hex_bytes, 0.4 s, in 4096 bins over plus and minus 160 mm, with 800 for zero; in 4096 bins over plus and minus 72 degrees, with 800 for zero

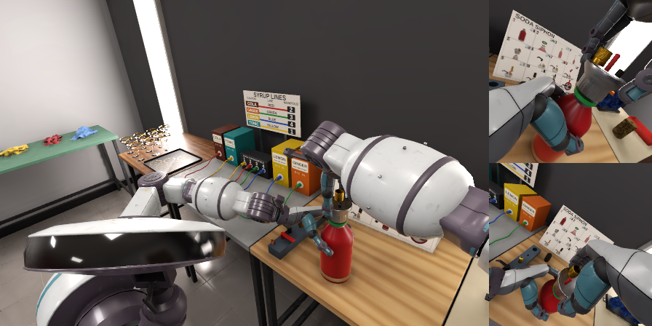R 214 453 626, 0 100 1, 69 0 73, 79, tips 21 8 153, 30 108 154, 5 107 154. L 219 590 621, 57 49 -66, -76 0 -65, 84, tips 21 -6 153, 30 -109 155, 5 -112 155. Base. Camera 1577, -5 43 90, 99 11 0

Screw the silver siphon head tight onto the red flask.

8027D97F68007FE3B75888008008008008008008008008008008008008008008006BD800800800800800800800800800800800800
